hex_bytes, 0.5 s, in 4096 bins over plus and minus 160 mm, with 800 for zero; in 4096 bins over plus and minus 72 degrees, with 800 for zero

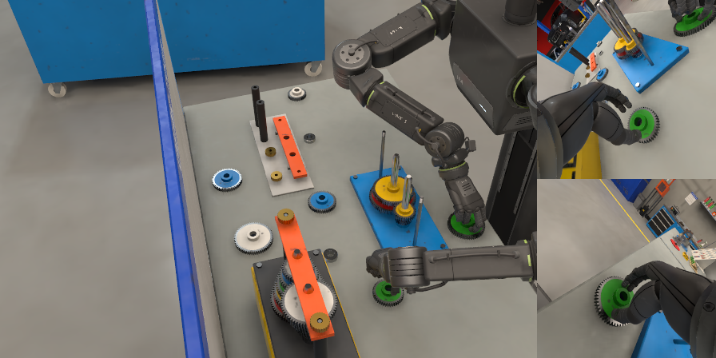R 378 1024 885, 0 100 0, 45 -1 -89, 40, tips 13 13 104, 20 65 105, 5 66 105, -8 34 55, -18 33 50. L 172 998 705, 0 100 0, 21 0 -98, 40, tips 13 -13 104, 20 -65 105, 6 -66 105, -8 -34 56, -18 -33 50. Base. Camera 1047, -6 70 72, 100 8 0

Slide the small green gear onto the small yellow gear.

7F97FD80580280280DE438088AA7FF80277180280075F7FA80080080080080080080080080080080080080E800800800800800800800800800800800800800800800800800800
